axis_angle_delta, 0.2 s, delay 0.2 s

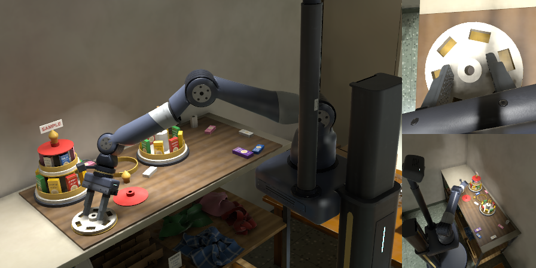R 356 659 41, -21 51 -84, 92 38 0, 48. Base. Camera -925 1080 890, 76 -50 -42, -57 -82 -6

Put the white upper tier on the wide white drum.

position: -0.1 0.0 0.0; gripper: 2.7
base: 0.0 0.0 0.0
